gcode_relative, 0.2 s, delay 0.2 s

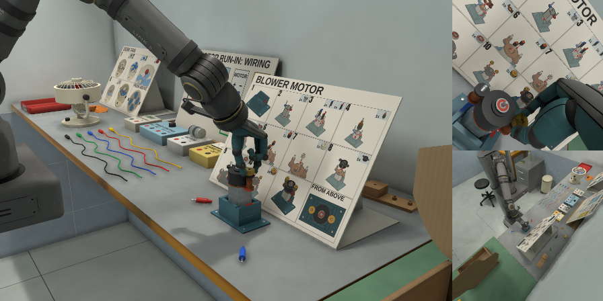R 496 -236 121, 0 0 -100, 100 -2 0, 7, tips 13 26 104, 13 53 106, 6 37 61. Base. Camera 2 -854 411, 55 78 -30, 81 -58 -1

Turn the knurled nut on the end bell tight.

G91 G1 X0.0 Y0.0 Z0.0 A0.0 B0.0 C0.0 S13.6
M100 (thumb) -6.8 0.9 0.1
M100 (index) 5.6 -0.8 0.1
